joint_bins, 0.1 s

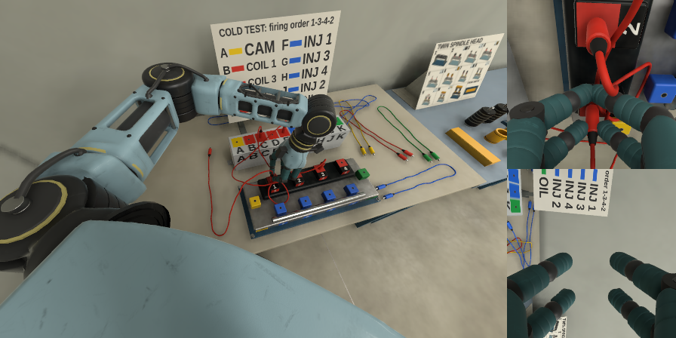R joints 72 97 -56 115 145 -36 -51, 511 -290 1238, 70 69 -21, 9 21 97, 30, tips 19 -23 131, 19 23 131, -19 23 131, -19 -23 131. L joints 86 22 -94 100 93 -99 120, 390 67 935, -18 20 -96, -75 -66 0, 0, tips 19 5 129, 19 -4 130, -19 -10 130, -19 12 130. Torso joints 705. Base. Head 25 58. Camera 117 27 1390, 48 22 -85, 42 -91 0

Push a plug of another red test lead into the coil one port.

128 128 128 128 128 128 128 69 128 128 128 128 128 128 128 128 128 128 128 128 128 128 128 128 128 128 128 0 128 141 134 128 110 138 128 112 137 128 144 137 128 128 128 128 128 128
